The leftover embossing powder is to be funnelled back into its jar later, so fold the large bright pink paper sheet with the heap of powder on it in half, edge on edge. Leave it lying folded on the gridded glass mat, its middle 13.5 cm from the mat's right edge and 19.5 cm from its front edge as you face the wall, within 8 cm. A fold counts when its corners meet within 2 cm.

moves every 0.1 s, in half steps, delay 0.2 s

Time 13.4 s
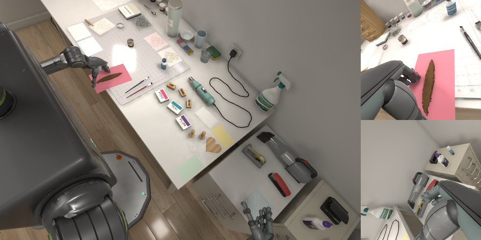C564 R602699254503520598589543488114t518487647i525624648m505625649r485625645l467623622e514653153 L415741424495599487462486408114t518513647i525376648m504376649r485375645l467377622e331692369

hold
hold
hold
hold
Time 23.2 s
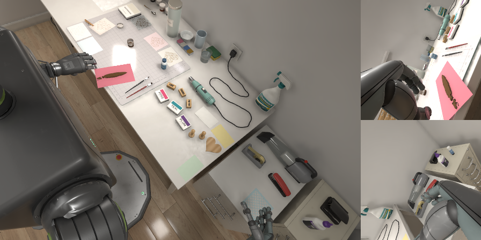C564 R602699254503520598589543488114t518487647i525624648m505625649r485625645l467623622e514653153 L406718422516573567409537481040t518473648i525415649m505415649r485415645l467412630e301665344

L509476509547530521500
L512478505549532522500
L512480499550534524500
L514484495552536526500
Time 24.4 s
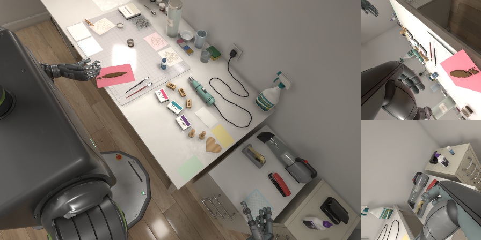C564 R602699254503520598589543488114t518487647i525624648m505625649r485625645l467623622e514653153 L414710420548515586417475550040t518473648i525415649m505415649r485415645l467412630e300663346

L496532474547542541500
L492538475545542541500
L486542477545540541500
L481546481543540541500
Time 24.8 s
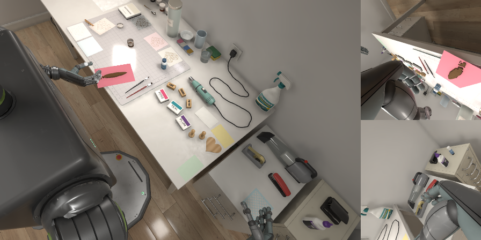C564 R602699254503520598589543488114t518487647i525624648m505625649r485625645l467623622e514653153 L415714415566505575441442556040t518473648i525415649m505415649r485415645l467412630e299662348

L477546484541538543500
L473546486537538543500
L471546490535536541500
L466546494533534540500
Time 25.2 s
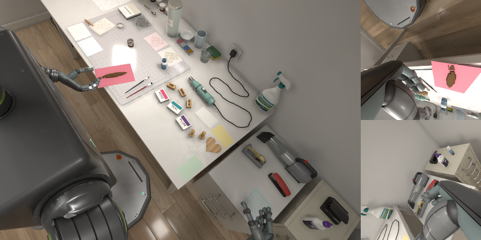C564 R602699254503520598589543488114t518487647i525624648m505625649r485625645l467623622e514653153 L412721411580506560470418549040t518473648i525415649m505415649r485415645l467412630e299661349

L466544498531532538500
L464542499529528536500
L464538501526526534500
L466534504524524532500
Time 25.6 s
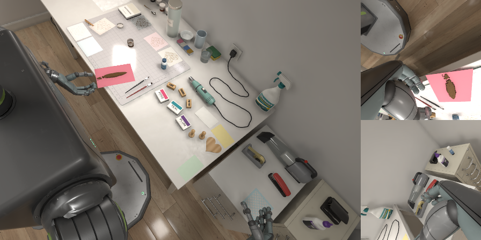C564 R602699254503520598589543488114t518487647i525624648m505625649r485625645l467623622e514653153 L407729409588515545498407536040t518473648i525415649m505415649r485415645l467412630e298660350

L468530504522522530500
L470528506520518528500
L471524506516516523500
L473520506513512519500
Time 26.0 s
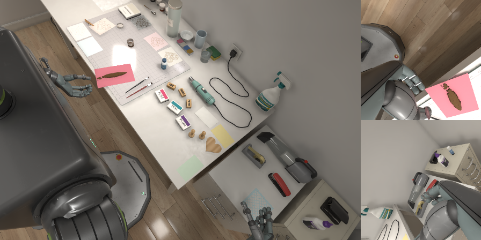C564 R602699254503520598589543488114t518487647i525624648m505625649r485625645l467623622e514653153 L402735409590526536519404522040t518473648i525415649m505415649r485415645l467412630e298659351

L477516506511510517500
L482512505509508513500
L488508505507506511500
hold
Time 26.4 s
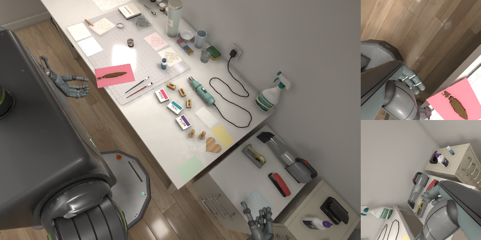C564 R602699254503520598589543488114t518487647i525624648m505625649r485625645l467623622e514653153 L398738410589532532530405513040t518473648i525415649m505415649r485415645l467412630e298659351

hold
hold
L504510504
L511518509
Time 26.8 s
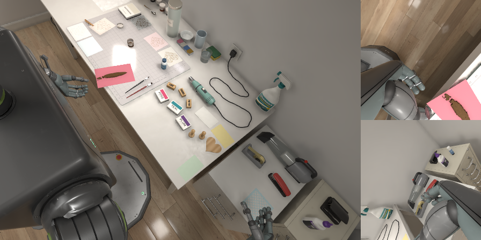C564 R602699254503520598589543488114t518487647i525624648m505625649r485625645l467623622e514653153 L397739410589534531532406511040t518473648i525415649m505415649r485415645l467412630e298659351

L519530513
L527536518
L535536521
L541530521
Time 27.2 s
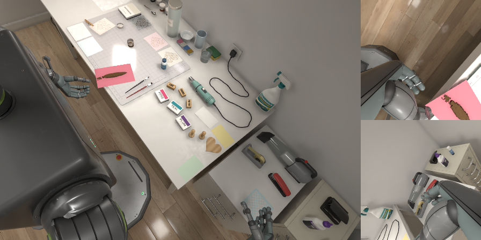C564 R602699254503520598589543488114t518487647i525624648m505625649r485625645l467623622e514653153 L400743412589534532532406511040t518473648i525415649m505415649r485415645l467412630e301665350

L547518521
L549510520
L545504517
L535502513
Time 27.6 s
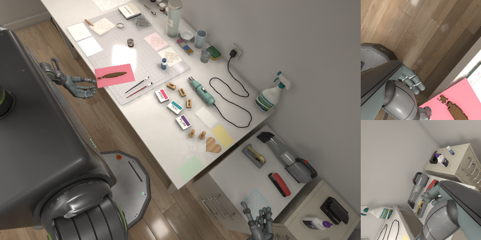C564 R602699254503520598589543488114t518487647i525624648m505625649r485625645l467623622e514653153 L407747415589534531532406511040t518473648i525415649m505415649r485415645l467412630e308673351

L522500508
hold
hold
hold
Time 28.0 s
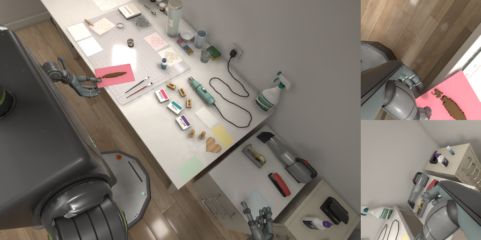C564 R602699254503520598589543488114t518487647i525624648m505625649r485625645l467623622e514653153 L412747417588534532532406511040t518473648i525415649m505415649r485415645l467412630e311677352

Lt500498500i500502500m500502500r500502500l500501500
Lt500494500i500505500m500505500r500505500l500505500
L500498502500500502500i500505500
L500496502t500495500i500505500m500505500r500505500l500505500
L500494502502502504500t500495500i500505500m500505500r500505500l500505500
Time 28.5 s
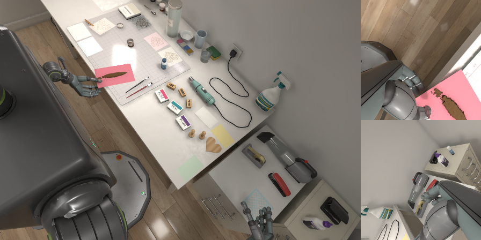C564 R602699254503520598589543488114t518487647i525624648m505625649r485625645l467623622e514653153 L412747417588535531533406511032t518469648i525419649m505419649r485419645l467416630e311677352

L500494500502502506500t500496500i500505500m500505500r500505500l500505500
L500492500501502508500t500496500i500505500m500505500r500505500l500505500
L500492500501502508500t500495500i500505500m500505500r500505500l500506500
L500492502503502510500i500505500m500505500r500505500l500506500
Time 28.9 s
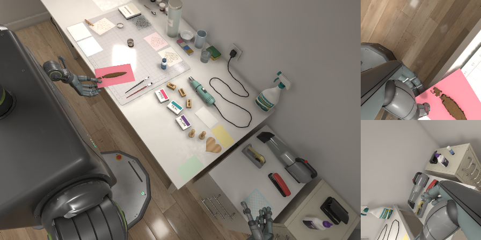C564 R602699254503520598589543488114t518487647i525624648m505625649r485625645l467623622e514653153 L412746417588537531536407510021t518464648i525425649m505425649r485424645l467422630e312678353

L502492502503504510500t499495500i500506500m500505500r500505500l500506500
L502490502503504512500t499495500i500506500m500505500r500505500l500506500
L502490500503504512500t500495500i500506500m500505500r500505500l500506500
L502490500505504514500t500495500i500506500m500505500r500505500l500506500
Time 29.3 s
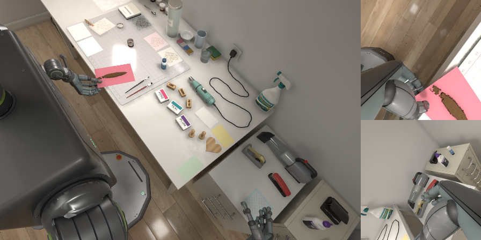C564 R602699254503520598589543488114t518487647i525624648m505625649r485625645l467623622e514653153 L412745417586542530541409508009t518458648i525432650m505431649r485431645l467429630e312678355

L504488502505504516500t500495500i500507500m500505500r500505500l501506500
L504488502505506518500t500495500i500508499m500505500r500505500l501506500
L504488502505506516500t500495500i500507499m500505500r500505500l501506500
L500492502503504512500t500493499m500506499r500505500
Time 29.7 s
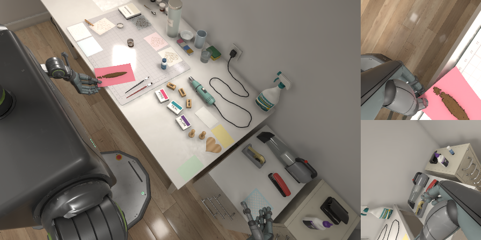C564 R602699254503520598589543488114t518487647i525624648m505625649r485625645l467623622e514653153 L412744417582549529550413505000t518453649i525438650m505437649r485437645l467437630e314680356

Lt500494499m500501500r500505500
L496498500t501491497i499507498m500501499r500503500
L490500497t501487496i499509497m500502499
L482500495t502486495i499510496m500503498
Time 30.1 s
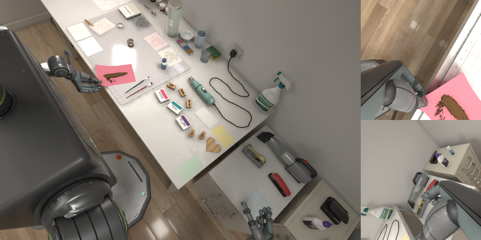C564 R602699254503520598589543488114t518487647i525624648m505625649r485625645l467623622e514653153 L412743417580553528554416503000t517452649i526438650m505440649r485442645l468441630e316681357

L474500492
L469500490
L465500489
L469500490
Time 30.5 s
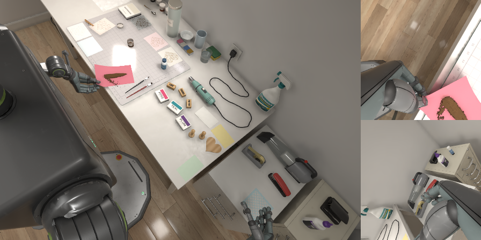C564 R602699254503520598589543488114t518487647i525624648m505625649r485625645l467623622e514653153 L409743416580553528554416503000t517451649i526438650m505440649r485443645l468441630e313678356

L473500492
L482500495
hold
hold
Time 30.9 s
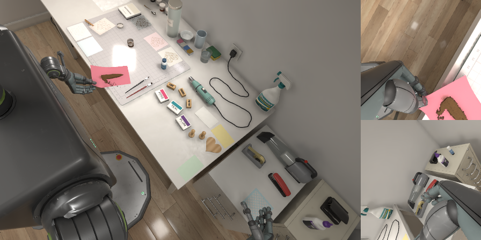C564 R602699254503520598589543488114t518487647i525624648m505625649r485625645l467623622e514653153 L405743415580553528554416503000t517451649i526438650m505440649r485443645l468441630e309674354

hold
hold
L498504500495494486500
L496510500490490471500
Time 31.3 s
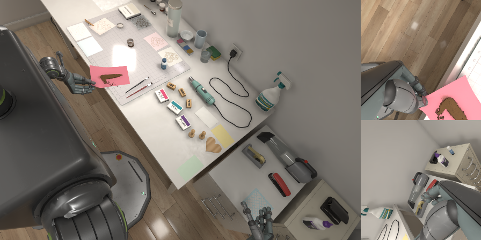C564 R602699254503520598589543488114t518487647i525624648m505625649r485625645l467623622e514653153 L404743414580553528554416503000t517451649i526438650m505440649r485443645l468441630e309674354

L494514498483486459500
L494516498481486453500
L494514500479486452500
L494514502481488455500
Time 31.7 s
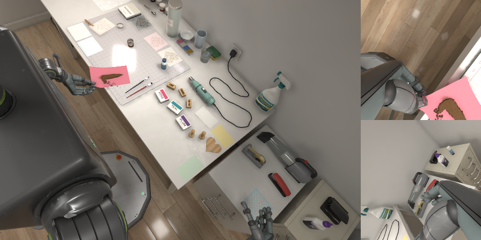C564 R602699254503520598589543488114t518487647i525624648m505625649r485625645l467623622e514653153 L404744414587539530537408512000t517451649i526438650m505440649r485443645l468441630e305670353

L494512502483492459500
L496512502485494463500
L496510502486496465500
L498510502490496469500
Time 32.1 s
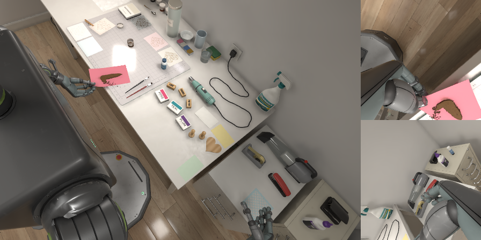C564 R602699254503520598589543488114t518487647i525624648m505625649r485625645l467623622e514653153 L404746414593520532513404523000t517451649i526438650m504440649r485443645l468441630e304668352

L498510502498498472500
L498508502501498480500
L498504502
hold
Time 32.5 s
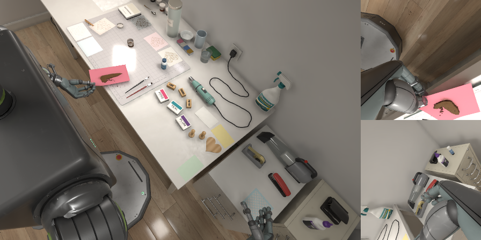C564 R602699254503520598589543488114t518487647i525624648m505625649r485625645l467623622e514653153 L404747414594505533496404526000t517451649i526438650m504440649r485443645l468441630e305671350

hold
hold
hold
hold
